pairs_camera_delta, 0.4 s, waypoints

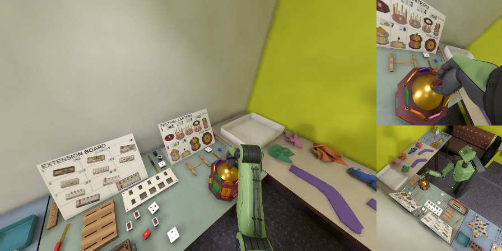R 215 198 646, 0 81 59, 13 -58 80, 13, tips 15 33 124, 24 61 125, 6 61 125, -10 43 56. Base. Camera 1519, 0 -82 -57

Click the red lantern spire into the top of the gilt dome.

position x=+0 y=+8 z=+6 rotation rx=-0.6 ry=+0.0 rz=+0.1 grip=-13 thumb thumb_x=+3 thumb_y=+28 thumb_z=-12 index index_x=-2 index_y=-14 index_z=-5 middle middle_x=-1 middle_y=-13 middle_z=-6 ring ring_x=+0 ring_y=+0 ring_z=+0 | base forward=+0 left=+0 turn_left=+0.0
